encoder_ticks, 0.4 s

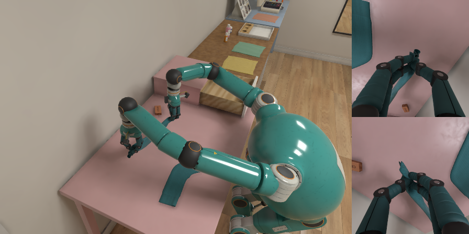R joints 126 63 -67 92 103 -104 -66, 543 -158 149, -1 0 -100, -59 81 0, 0, tips 0 -8 145, 12 4 147, -12 4 147. L joints 135 36 -80 39 -80 101 34, 674 105 155, 1 0 -100, 100 2 1, 0, tips 0 8 145, 12 -3 146, -12 -4 146. Torso joints 309. Base. Camera 380 803 949, 12 -76 -64, -98 -17 2
3479,2762,1285,3090,3220,864,1295,0,0,-8,145,12,4,147,-12,4,147,3585,2462,1142,2490,1135,3202,2437,0,0,8,145,12,-3,146,-12,-4,146,309,0,0,2048

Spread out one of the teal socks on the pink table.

3478,2764,1286,3091,3220,865,1294,0,0,19,130,12,-16,135,-12,-18,135,3586,2460,1141,2487,1134,3203,2437,0,0,-18,129,12,15,135,-12,17,135,309,-1,-3,2053
